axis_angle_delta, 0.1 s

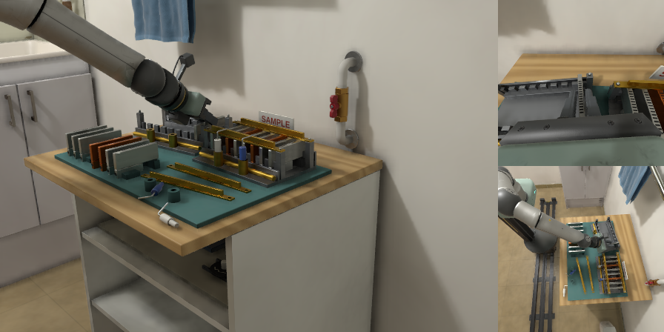R 692 -366 74, 80 15 -58, 18 -98 0, 17. Base. Camera -59 -1367 400, 62 71 -34, 75 -66 -2

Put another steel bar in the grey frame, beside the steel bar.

position: 0.0 0.1 2.0
base: 0.0 0.0 0.0
